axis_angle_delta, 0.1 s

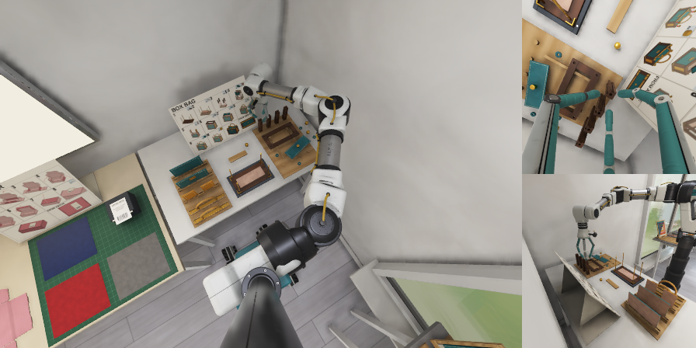R 651 -393 148, 0 0 -100, 100 1 0, 40, tips 0 -26 200, 23 13 199, -22 13 199. Base. Camera 28 -38 1155, 31 -18 -93, -50 -87 0

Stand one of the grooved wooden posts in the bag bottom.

position: 0.1 0.2 -2.5; gripper: 4.0; thumb: 0.0 0.0 0.0; index: 0.0 0.0 0.0; middle: 0.0 0.0 0.0
base: 0.0 0.0 0.0
